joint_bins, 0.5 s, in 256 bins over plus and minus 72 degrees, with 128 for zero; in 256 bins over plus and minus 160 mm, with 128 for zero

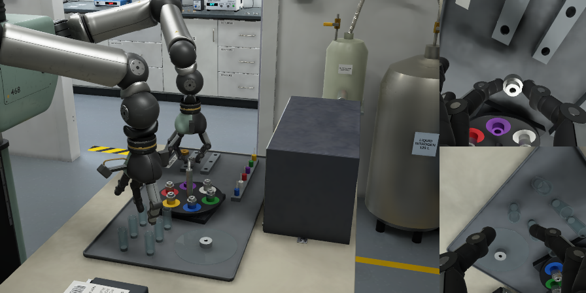R joints 118 30 -128 91 -67 24 6, 586 -228 121, -1 0 -100, -78 62 1, 40, tips 0 -30 145, 23 101 131, 0 28 147, -23 101 131. L joints 110 31 -118 102 -69 12 4, 535 176 70, 0 0 -100, 90 43 0, 19, tips 0 19 145, 23 -79 144, 0 -17 146, -23 -79 144. Torso joints 726. Base. Camera 1036 -1081 670, -29 88 -38, 95 31 0

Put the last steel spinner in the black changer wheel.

128 128 128 128 128 128 128 81 128 128 128 128 128 128 128 128 128 128 128 128 124 103 134 107 126 136 126 7 128 128 128 128 128 128 128 128 128 128 128 128 128 128 128 128
